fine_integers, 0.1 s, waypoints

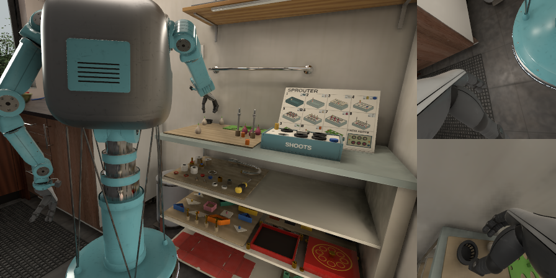R 626 -404 854, 0 0 -100, 38 -92 0, 61, tips 15 9 124, 24 85 125, 7 84 126. L 28 340 444, -54 17 -83, -84 -1 54, 96, tips 15 12 123, 21 -106 124, 4 -106 125. Base. Camera -840 -263 1007, 97 -9 -23, -9 -100 4
62593,-40398,85358,-30802,-6085,30,6052,1534,901,12427,2408,8475,12525,694,8431,12552,2804,34024,44362,19119,-19879,-7436,9600,1521,1200,12309,2118,-10567,12424,410,-10621,12529,0,0,0

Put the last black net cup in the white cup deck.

62590,-40398,82658,-30853,-6123,40,6094,1539,871,12428,2405,8494,12526,690,8450,12556,2731,33972,44427,19140,-19899,-7434,9600,1521,1198,12310,2118,-10567,12424,410,-10621,12529,-12,-13,-3
